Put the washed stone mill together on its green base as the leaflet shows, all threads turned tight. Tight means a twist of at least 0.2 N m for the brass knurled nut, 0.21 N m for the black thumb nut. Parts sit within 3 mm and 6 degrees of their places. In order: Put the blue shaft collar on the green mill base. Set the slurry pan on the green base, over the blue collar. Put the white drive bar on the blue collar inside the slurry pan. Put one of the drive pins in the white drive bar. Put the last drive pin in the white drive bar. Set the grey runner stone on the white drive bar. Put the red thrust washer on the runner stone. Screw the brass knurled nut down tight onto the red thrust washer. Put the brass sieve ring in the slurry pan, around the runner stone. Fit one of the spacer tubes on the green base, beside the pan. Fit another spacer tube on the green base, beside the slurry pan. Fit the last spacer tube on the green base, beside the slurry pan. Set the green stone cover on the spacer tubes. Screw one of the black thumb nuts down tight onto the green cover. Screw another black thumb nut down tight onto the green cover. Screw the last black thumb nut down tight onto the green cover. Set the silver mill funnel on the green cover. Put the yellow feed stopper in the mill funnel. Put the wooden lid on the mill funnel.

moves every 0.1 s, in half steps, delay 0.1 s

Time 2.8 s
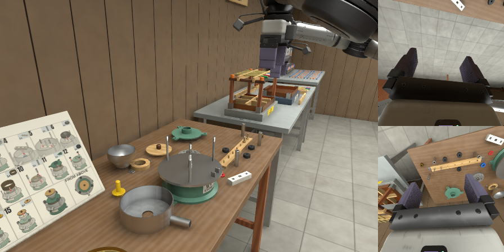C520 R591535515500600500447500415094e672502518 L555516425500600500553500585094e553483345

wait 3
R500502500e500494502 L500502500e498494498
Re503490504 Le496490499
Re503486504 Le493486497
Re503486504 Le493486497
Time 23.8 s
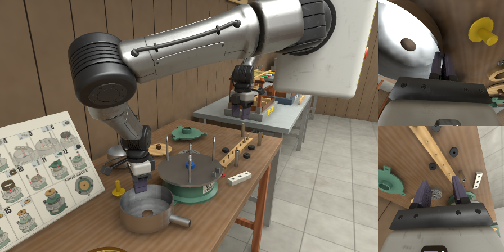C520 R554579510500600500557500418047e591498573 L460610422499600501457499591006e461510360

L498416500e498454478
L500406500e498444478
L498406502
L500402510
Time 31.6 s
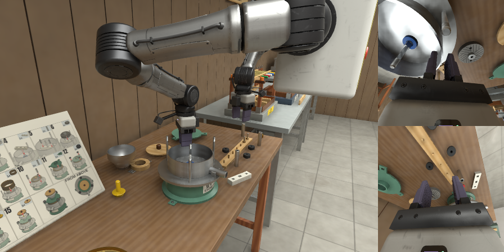C520 R554582504500600501557501418047e585502571 L495586461500600500475501597025e457503398

R498540411 L479426449500504500500
R499544406 L470438423500506500500
R501548406 L464456405500508500500
R499550406 L463470399500508500500e504464381
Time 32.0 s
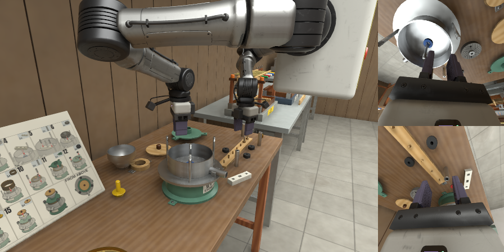C520 R554591484500600501557501418047e568518560 L489573446500600500480500598030e455493379

R499554408 L461480398500508498500
R499556415e450570425 L459486398500508498500
R501560424 L460492396498506500500
R501558436 L460496396498506500500
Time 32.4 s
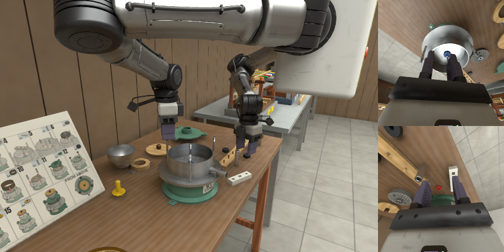C520 R553603466500600501557501418047e557534544 L480569424500600500485500599030e461488352

R500546459 L460500396500508500500e557514372
R500528482 L460502396500508500500
R501516496 L461506398500508500500
R500510500 L461508400500508500500
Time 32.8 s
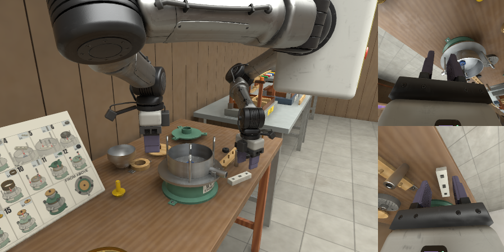C520 R554611460500600500557500418047e556541538 L472570401501600500491500600030e475491326

R498506500 L458510396498508500500
R500504500 L458512394498506500500
L461514398500508502500
L461518398500508502500
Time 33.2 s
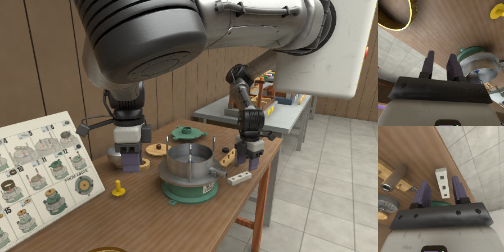C520 R553612460500600500557500418047e556541538 L463572379501600500496500600030e491493309

L462522404498508500500
L465524411498506500500
L474524436500504500500
L484522460500502500500
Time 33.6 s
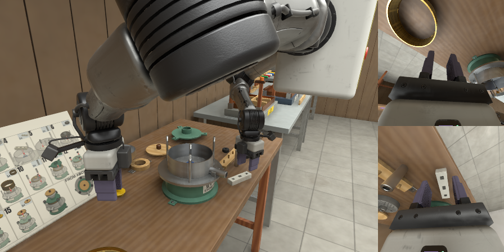C520 R553612460500600500557500418047e556541538 L456577360501600500501500600030e501494303

L492514483
hold
hold
hold
hold
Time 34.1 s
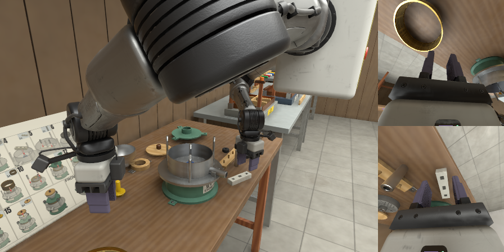C520 R553612460500600500557500418047e556541538 L455579358500600500501500600030e501494303

R500510498
R502522498
R502532498500502500500
R502534498500502500460
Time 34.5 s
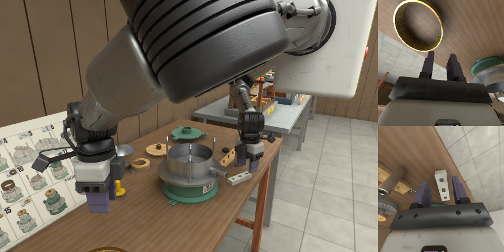C520 R554616459500600500556501417047e557543537 L455579358500600500501500600030e501494303

R502532498500500500460
R500526500500500500460e501506494
R498514500500500500460
hold
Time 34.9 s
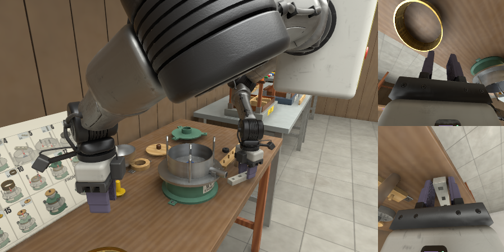C520 R554621459500600500556500417025e558545535 L455579358500600500501500600030e501494303

hold
hold
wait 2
R500484500
R500464500
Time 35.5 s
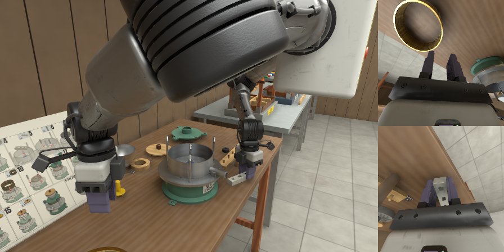C520 R554621459500600500556500417025e558545535 L455579358500600500501500600030e501494303

R497438496
R492416489500498500500
R484404481500494500500e458456496
R474400473500492500500e448450486
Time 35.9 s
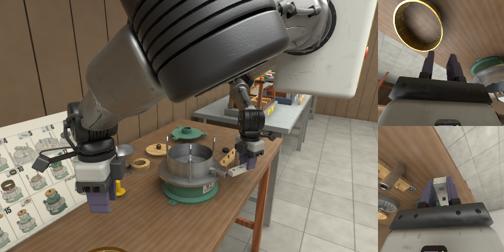C520 R553606458500600500557500418025e553538536 L455579358500600500501500600030e501494303

R460404465500490500500e444450475
R451412461500486500500e443448469
R439420462500482500500e444444465
R429428464500480500500e448442466
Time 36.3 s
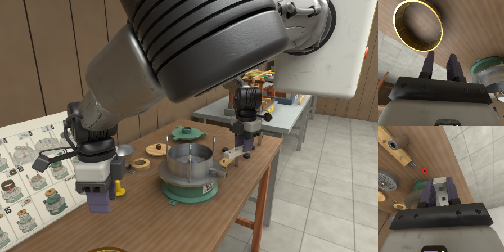C520 R542584449500600500566501425025e540526530 L455579358500600500501500600030e501494303

R416440470500478500500e457444470
R406452479500476500500e465444477
R399466494500476500500
R398480509500476500500
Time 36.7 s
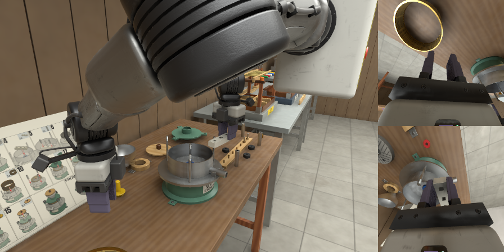C520 R525574445500600501577500436025e532515525 L455579358500600500501500600030e501494303

R404496522498478500500
R418508529498480502500
R446514525500486502500
R475516515
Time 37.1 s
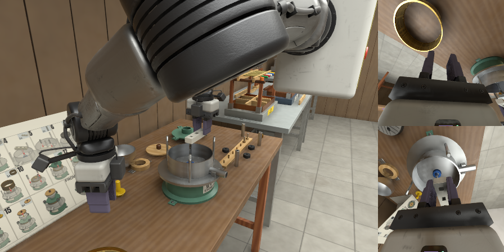C520 R506574449500600500586500448025e532512525 L455579358500600500501500600030e501494303

R493514506500498500500
R498510502
R500506500
R500504500
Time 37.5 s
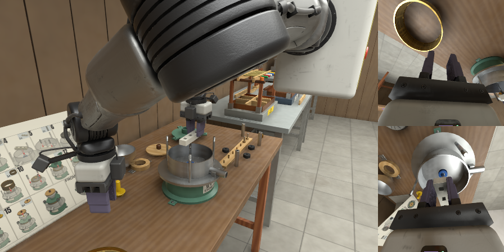C520 R504576451500600500587500450025e532513525 L455579358500600500501500600030e501494303

hold
hold
hold
R500504500
R500508498
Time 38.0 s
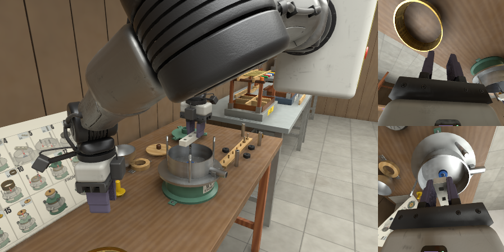C520 R504577451500600500586500450025e532513525 L455579358500600500501500600030e501494303

R502510498
R500510500
R500510500
R500510500
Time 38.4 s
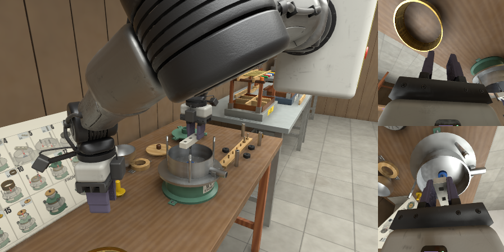C520 R504579451500600500586500450025e532515525 L455579358500600500501500600030e501494303

R500506500
hold
hold
R500512500
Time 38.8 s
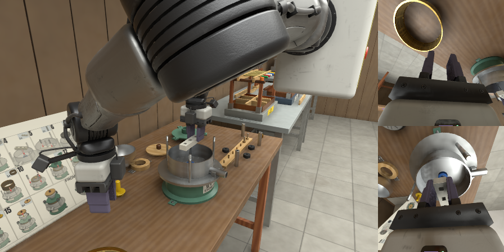C520 R504580451500600500586500450025e533515525 L455579358500600500501500600030e501494303

R500526500
R500538500
R500542500500500502500
R500540498
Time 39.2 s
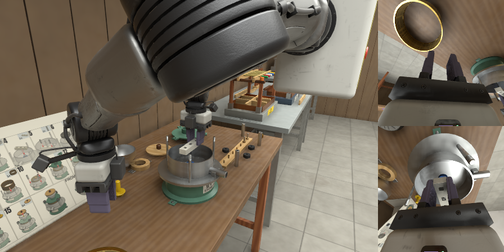C520 R504586451500600500586500450025e533519524 L455579358500600500501500600030e501494303

R500532498
R500524500
R500516500
R500510500
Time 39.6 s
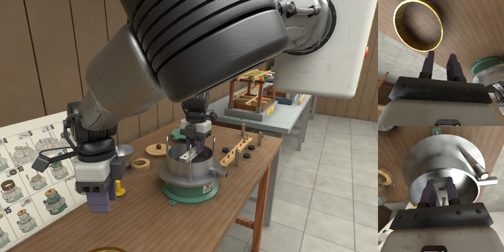C520 R504593450500600501586501450025e534523522 L455579358500600500501500600030e501494303

R500508500
R500506500
hold
hold
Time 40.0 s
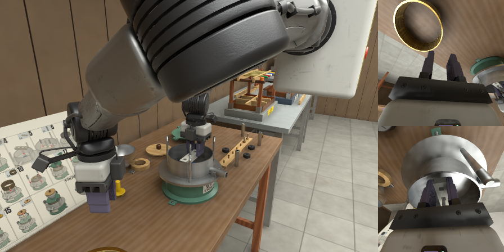C520 R504594450499600501586501450025e534524522 L455579358500600500501500600030e501494303

hold
R500506500
R500514500e499502496
R500516500
R500514500
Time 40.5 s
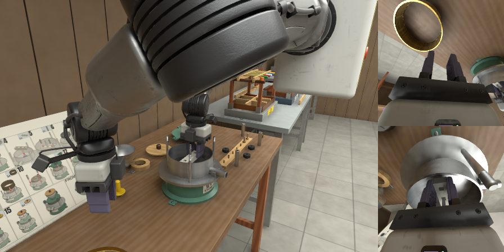C520 R504596450500600501586501450025e534524522 L455579358500600500501500600030e501494303

hold
hold
hold
R500500500500500500511
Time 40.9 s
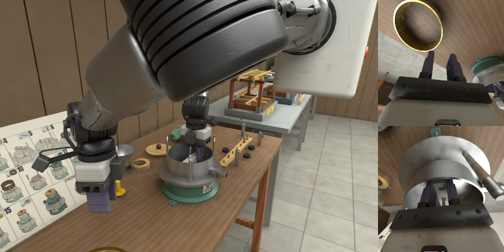C520 R504597450500600500586501450025e535525521 L455579358500600500501500600030e501494303

hold
hold
hold
hold
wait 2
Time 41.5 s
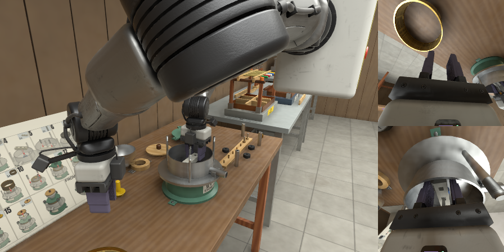C520 R504598450500600500586501450036e535525521 L455579358500600500501500600030e501494303

hold
R500484500
R500466500
R498442502
R500428502500500500492
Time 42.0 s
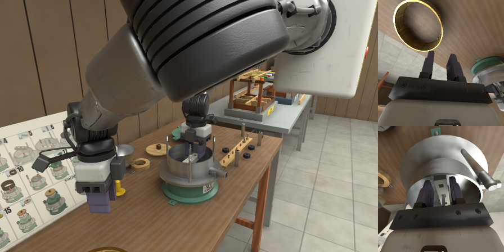C520 R504593450500600500586501450036e534521523 L455579358500600500501500600030e501494303

R500428500
R500442502
R506462517500498498500e502472520 L500500500
R510482541e514476536
